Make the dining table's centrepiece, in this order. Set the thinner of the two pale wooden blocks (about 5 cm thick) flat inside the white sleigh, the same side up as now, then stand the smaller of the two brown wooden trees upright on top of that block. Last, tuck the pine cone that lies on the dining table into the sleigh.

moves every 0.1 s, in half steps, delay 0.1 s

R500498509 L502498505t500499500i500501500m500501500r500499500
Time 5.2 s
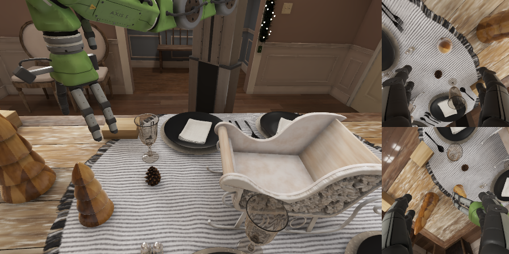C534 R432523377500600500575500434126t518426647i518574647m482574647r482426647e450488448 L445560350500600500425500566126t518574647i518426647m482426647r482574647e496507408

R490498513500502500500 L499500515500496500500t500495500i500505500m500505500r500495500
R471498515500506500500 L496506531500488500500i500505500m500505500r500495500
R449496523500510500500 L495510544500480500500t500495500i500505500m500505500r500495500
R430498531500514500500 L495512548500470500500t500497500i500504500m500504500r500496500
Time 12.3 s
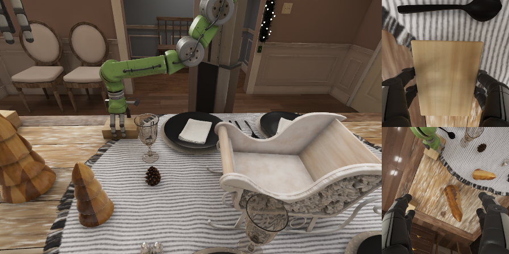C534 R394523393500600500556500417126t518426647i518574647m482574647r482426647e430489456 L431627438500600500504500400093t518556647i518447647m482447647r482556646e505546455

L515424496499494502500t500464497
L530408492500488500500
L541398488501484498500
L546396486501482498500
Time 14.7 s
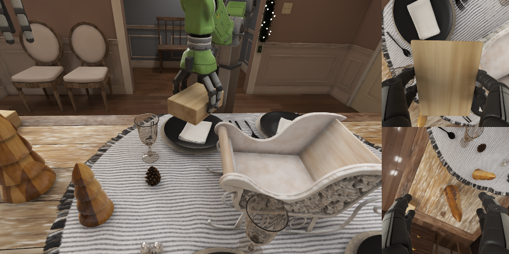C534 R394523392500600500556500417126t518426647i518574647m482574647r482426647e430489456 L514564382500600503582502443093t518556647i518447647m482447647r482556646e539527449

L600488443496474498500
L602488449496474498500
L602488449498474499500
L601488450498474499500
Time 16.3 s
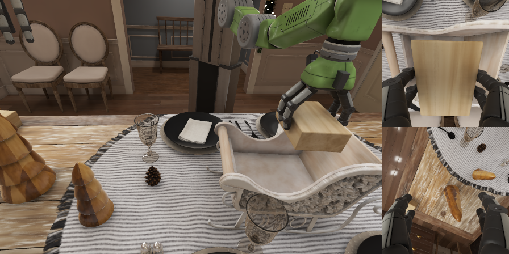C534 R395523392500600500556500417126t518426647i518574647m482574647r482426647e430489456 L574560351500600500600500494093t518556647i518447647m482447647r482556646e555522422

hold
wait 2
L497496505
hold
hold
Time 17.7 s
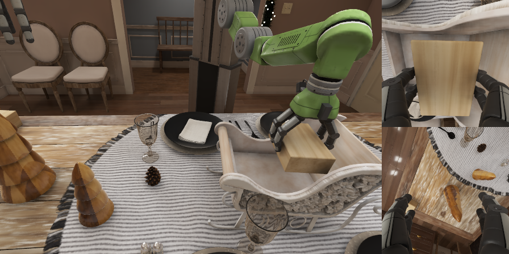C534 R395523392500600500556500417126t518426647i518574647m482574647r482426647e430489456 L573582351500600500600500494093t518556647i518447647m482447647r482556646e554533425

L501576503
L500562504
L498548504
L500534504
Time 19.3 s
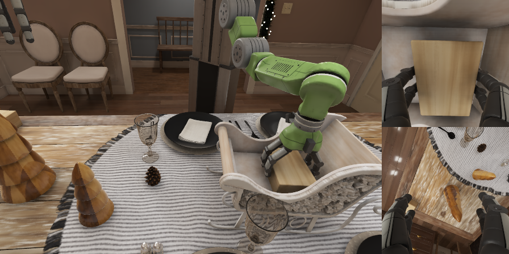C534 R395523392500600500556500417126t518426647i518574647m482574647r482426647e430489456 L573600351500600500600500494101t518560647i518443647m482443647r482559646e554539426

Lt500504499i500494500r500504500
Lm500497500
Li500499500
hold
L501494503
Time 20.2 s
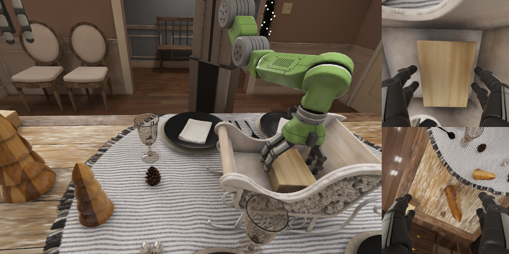C534 R395523392500600500556500417126t518426647i518574647m482574647r482426647e430489456 L572591351499600499600501494112t518564646i518436647m482436647r482564646e554537426

L438414504491502500500
L420420502488502501500
L409428501488502503500
L402434502487502505500
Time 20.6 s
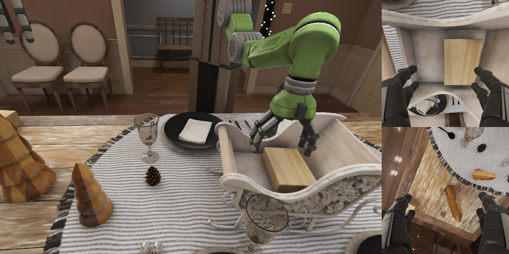C534 R394523393500600500556500417126t518426647i518574647m482574647r482426647e430489456 L557575351499600491600500493112t518564646i518436647m482436647r482564646e549535430

L397444502487504505500
L393452502485504504500
L390464503485504504500
L387474504485504504500
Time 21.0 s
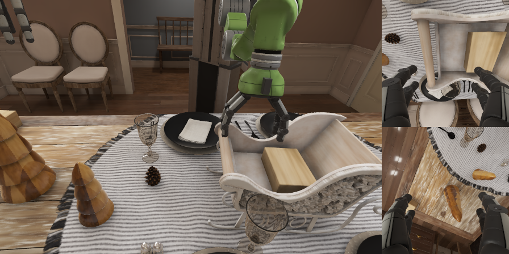C534 R395523392500600500556500417126t518426647i518574647m482574647r482426647e430489456 L538566351497598482600501491112t518564646i518436647m482436647r482564646e544535432

L386482503485504504500
L384484502485504504500
L386484502483504503500
L386484503483504503500
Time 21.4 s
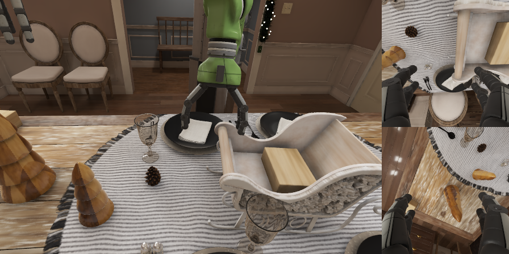C534 R395523392500600500556500417126t518426647i518574647m482574647r482426647e430489456 L514562350495596472599502488112t518564646i518436647m482436647r482564646e537538434

L386486503483504503500
L384484502483504503500
L386488503483504503500
L386492503483504503500
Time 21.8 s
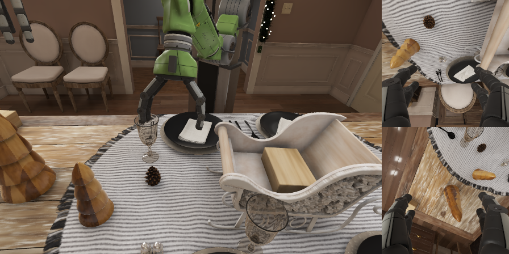C534 R394523392500600500556500417126t518426647i518574647m482574647r482426647e430489456 L490559350493592461599501485112t518564646i518436647m482436647r482564646e529539434

L385500501484504501500
L386510497484504501500
L390524494483504503500
L394536494483504503500
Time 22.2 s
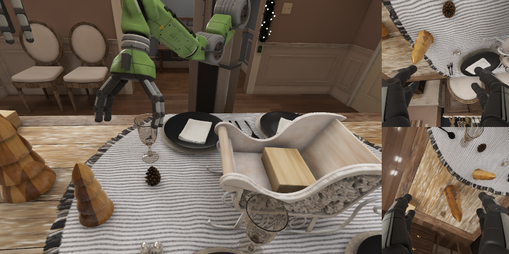C534 R394523392500600500556500417126t518426647i518574647m482574647r482426647e430489456 L467560349492587451599500483112t518564646i518436647m482436647r482564646e519538433

L404544492485502504500
L413548492488502503500
L428546493488504503500
L443542493490504502500
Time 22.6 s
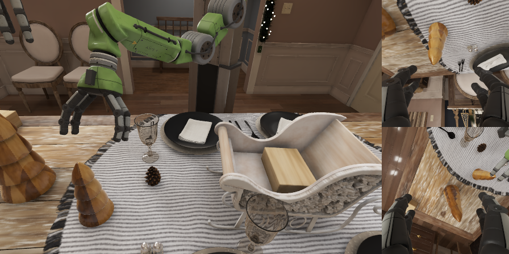C534 R394523392500600500556500417126t518426647i518574647m482574647r482426647e430489456 L446569347490582443598499482112t518564646i518436647m482436647r482564646e510538433

L463536494493502501500
L476528495495500502500
L490516498
hold
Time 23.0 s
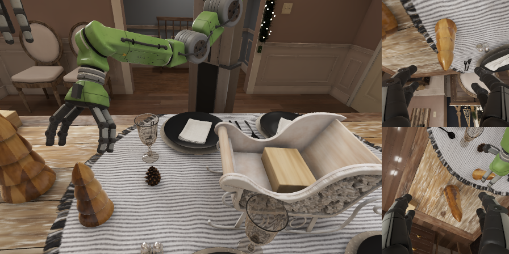C534 R394523392500600500556500417126t518426647i518574647m482574647r482426647e430489456 L438576346489579439598499481112t518564646i518436647m482436647r482564646e506537432

hold
hold
hold
hold
L504500500
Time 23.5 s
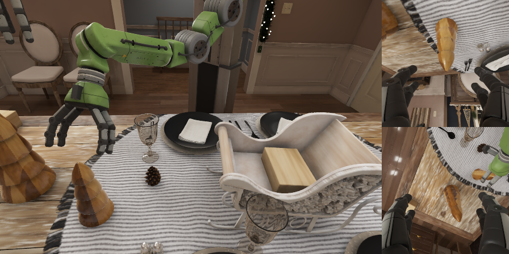C534 R394523392500600500556500417126t518426647i518574647m482574647r482426647e430489456 L438577346488579439598500481112t518564646i518436647m482436647r482564646e506537432

hold
hold
hold
L503516499t500493500i500505500m500505500r500494500
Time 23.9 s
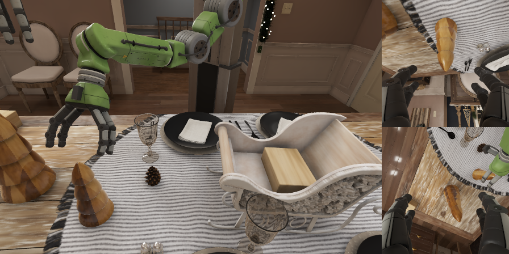C534 R394523392500600500556500417126t518426647i518574647m482574647r482426647e430489456 L439577345488579439598500481112t518564646i518436647m482436647r482564646e506537432

L501538494t500488500i500511500m500511500r500488500
L500564491t500488500i500511500m500512500r500487500
L499576488t500492500i500511500m500511500r500488500
L500584487t500496500i500505500m500505500r500494500
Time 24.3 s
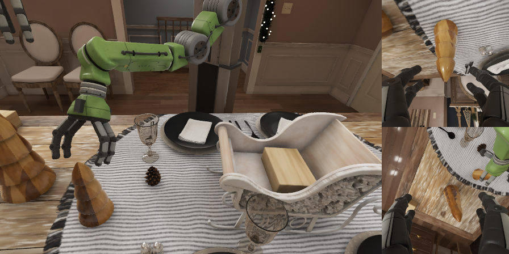C534 R394523392500600500556500417126t518426647i518574647m482574647r482426647e430489456 L439589343489579440598499481088t518552646i518448647m482448647r482551646e505538431

L498582486499502502500t500496500i500505500m500505500r500495500
L499572488t500500501i500501500m500501500r500498500
L500560491t500496500i500516499m500516499r500484499
L501544494t500501500i500502500m500502500r500499500
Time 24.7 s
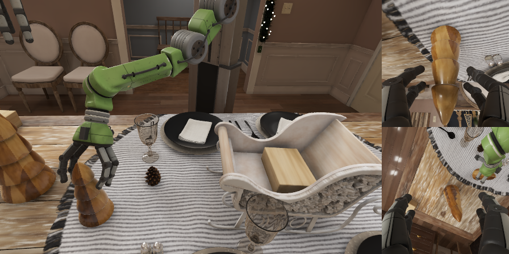C534 R394523392500600500556500417126t518426647i518574647m482574647r482426647e430489456 L438603340488579439598500480082t518550647i518451647m482452647r482546646e504536428

L501530498t500498500i500503500m500504500r500498500
L502514501t500498500i500495500m500495500r500507501
Lr500504500
hold
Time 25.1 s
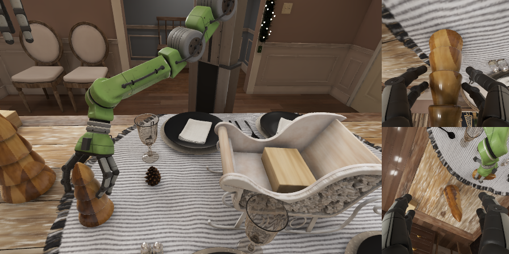C534 R394523392500600500556500417126t518426647i518574647m482574647r482426647e430489456 L438609339488579439598500480075t518547647i518456647m482456647r482544647e501534426

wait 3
L501496503
hold
L503496504
hold
hold
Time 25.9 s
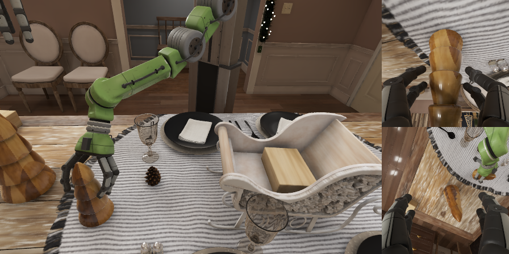C534 R394523392500600500556500417126t518426647i518574647m482574647r482426647e430489456 L438608340488579439598500480076t518546647i518454646m482455646r482546646e501534426

Lt500497500i500503500m500503500r500497500
Lt500492500i500509500m500509500r500491500
Lt500488500i500512500m500512500r500488500
Lt500488500i500512500m500512500r500488500
Li500507500m500507500r500493500
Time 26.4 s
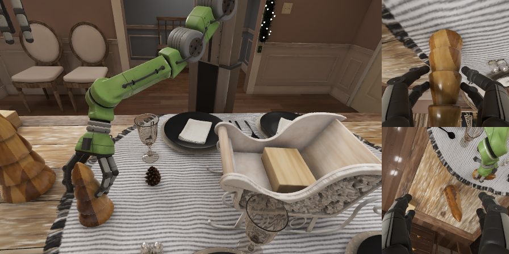C534 R394523392500600500556500417126t518426647i518574647m482574647r482426647e430489456 L438608340488579439598500480054t518535647i518465647m482465647r482535646e501534426

Lt500491498i500514498m500514498r500486498
Lt500479493i500530490m500531490r500470490
Lt500467487i500545479m500546479r500455479
L501492503t500466486i500547476m500547476r500453476
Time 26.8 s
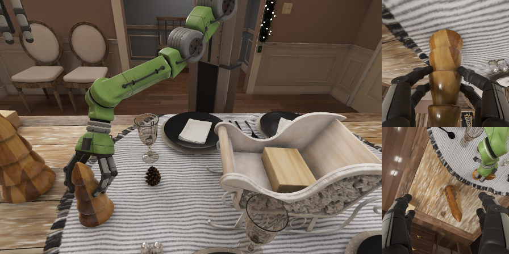C534 R394523392500600500556500417126t518426647i518574647m482574647r482426647e430489456 L438608340488579439598500480044t519530646i518470646m482470646r482530646e501534426

L503472504t500468486i500546477r500454477
L507448503502498501500t499469488i500545479m500545478r500456479
L525422503504494500500t499471489i500543481m500543480r500459481
L548408507507488499500t499472490i500542482m500542481r500460482
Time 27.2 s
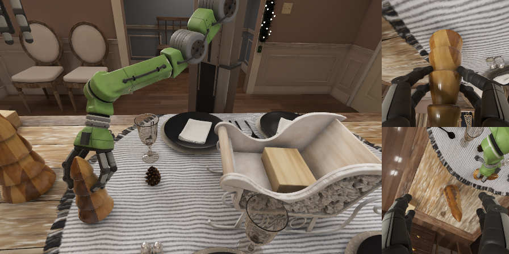C534 R394524392500600500556500417126t518426647i518574647m482574647r482426647e430489456 L440600340489580441598500482043t519529645i518470646m482470646r482529646e505537428

L565402508509484500500t499473490i500541482m500541481
L574402508512480499500r500461483
L579406506512478499500t499474490i500540483m500540482
L579408506510476498500
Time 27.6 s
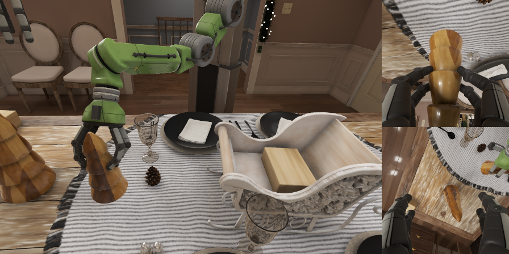C534 R394523392500600500556500417126t518426647i518574647m482574647r482426647e430489456 L454581341496584446600501494043t519529645i518470646m482470646r482529646e511539430

L582414508510476498500
L585414507510474498500
L591420508507472499500
L595424510507472499500
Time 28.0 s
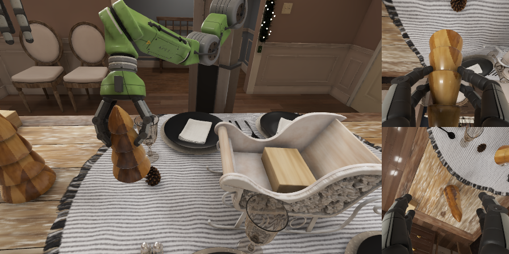C534 R394524392500600500556500417126t518426647i518574647m482574647r482426647e430489456 L469567343504587451600501509043t519529645i518470646m482470646r482529646e515538429

L599432511505470498500i500541482m500541481
L601436510504468500500
L604440509503466499500
L606442510503466499500
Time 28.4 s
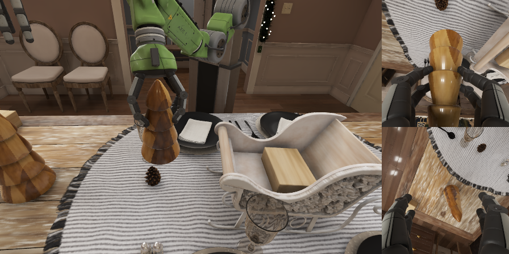C534 R394523392500600500556500417126t518426647i518574647m482574647r482426647e430489456 L490554344513589456596501529043t519529645i518470646m482470646r482529646e520535429

L606446510501466498500
L608448511499464497500
L609452512500464496500
L612456511500464496500
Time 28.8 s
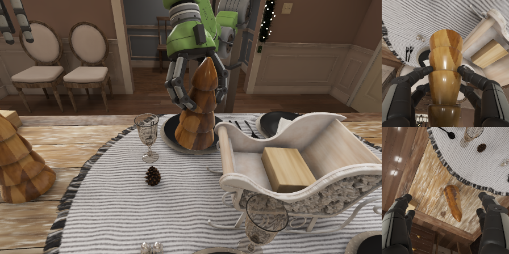C534 R394523392500600500556500417126t518426647i518574647m482574647r482426647e430489456 L514543346525589461584500554043t519529645i518470646m482470646r482529646e527531429

Re498500499 L614464512498466495500e533472505
L616470513495466496500e534480507
L616482513496466494500e533492505
L616496513496466494500e530506501
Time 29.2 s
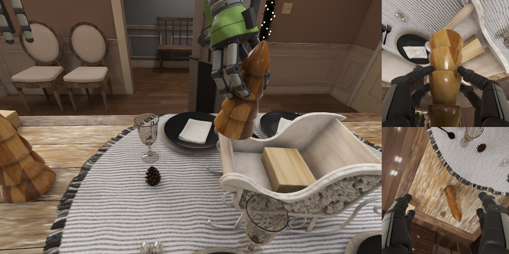C534 R395523392500600500556500417126t518426647i518574647m482574647r482426647e430489456 L538538348536587466570499572043t519529645i518470646m482470646r482529646e534527430

L612516511494466493500e529518505
L608534511494468493500
L597548510495470491500
L584554509494474493500
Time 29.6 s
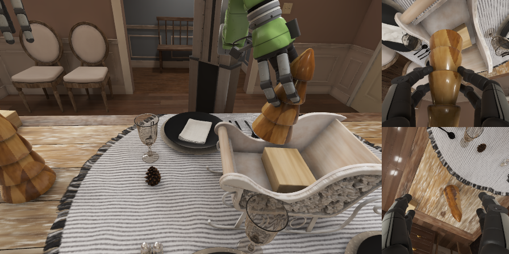C534 R395523392500600500556500417126t518426647i518574647m482574647r482426647e430489456 L558543350545585472554499584043t519529645i518470646m482470646r482529646e539531431

L566554509496478494500
L551546509496484494500
L535538506495488496500
L523528507497492496500
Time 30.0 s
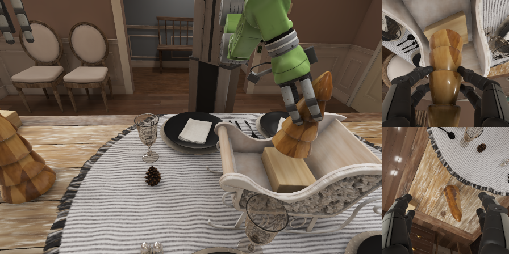C534 R395523392500600500556500417126t518426647i518574647m482574647r482426647e430489456 L572555351552582477541500591043t519529645i518470646m482470646r482529646e543539434

L511514505
hold
hold
L498496504
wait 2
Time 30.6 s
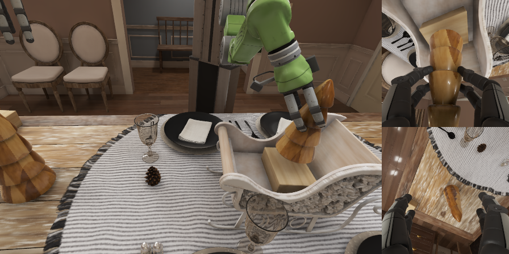C534 R395523392500600500556500417126t518426647i518574647m482574647r482426647e430489456 L574557351553582478539500592043t519529645i518470646m482470646r482529646e543540435

L498496504t499474491i501541482m501541481r501461483
L497498505i501541482m501541481r501461483
Li501541482m501541481r501461483
L498496504i501541482m501541481r501461483
Li501540483m501541481r501461483
Li501540483m501541481r501461483
L498506504498500499500i501540483m501541481r501462483
L497524505496500498500i501540483m501541481r501462483
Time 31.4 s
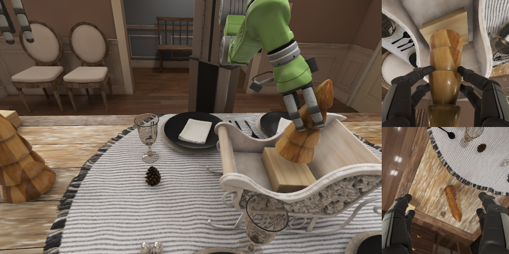C534 R395523392500600500556500417126t518426647i518574647m482574647r482426647e430489456 L573557351553582478539500592044t519529645i518470646m482470646r482529646e543540435

L499538506495500496500i502540483m501540481r502462483
L500542504495500496500i502540483m502540481r502462483
L500536504i502540483m502541481r502462483
L498526504i502540483m502541481r502461483
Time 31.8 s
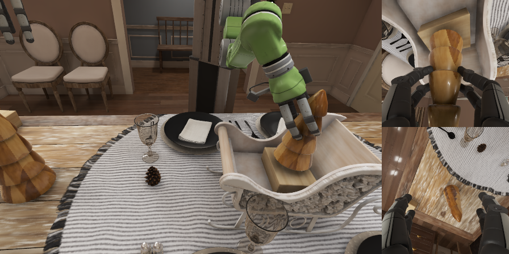C534 R395523392500600500556500417126t518426647i518574647m482574647r482426647e430489456 L573564351555580476539501592044t519529645i518470646m482470646r482529646e543543438

L498514504i502540483m502541481r502461483
Li502540483m502541481r502461483
L500498504i502540483m502541481r502461483
Li502540483m502541481r502462483
